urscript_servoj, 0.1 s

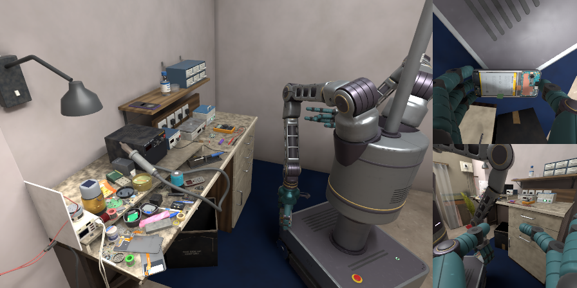R joints 53 65 17 100 35 73 -67, 501 -145 812, 0 100 1, 100 0 0, 74, tips 0 -53 232, 37 161 210, 0 50 235, -37 164 207. L joints -6 102 -30 116 -17 -37 -12, 288 231 317, 1 0 -100, -80 60 -1, 160, tips 0 99 232, 37 -88 234, 0 -89 234, -37 -87 234. Torso joints 21. Camera -701 1115 1503, 81 -34 -47, -39 -92 -1
servoj([0.9319, 1.1370, 0.2948, 1.7425, 0.6033, 1.2792, -1.1706]) # right
rq_move(161) # right
set_thumb([0.000, -0.053, 0.232]) # right
set_index([0.037, 0.161, 0.210]) # right
set_middle([0.000, 0.050, 0.235]) # right
set_ring([-0.037, 0.164, 0.207]) # right
servoj([-0.0965, 1.7822, -0.5235, 2.0167, -0.2903, -0.6397, -0.2106]) # left
rq_move(53) # left
set_thumb([0.000, 0.099, 0.232]) # left
set_index([0.037, -0.088, 0.234]) # left
set_middle([0.000, -0.089, 0.234]) # left
set_ring([-0.037, -0.087, 0.234]) # left
set_torso([0.021])

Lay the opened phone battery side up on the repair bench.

rq_move(162) # right
set_index([0.037, 0.165, 0.206]) # right
set_ring([-0.037, 0.164, 0.206]) # right
rq_move(72) # left
set_thumb([0.000, 0.068, 0.234]) # left
set_index([0.037, -0.071, 0.235]) # left
set_middle([0.000, -0.075, 0.235]) # left
set_ring([-0.037, -0.069, 0.235]) # left
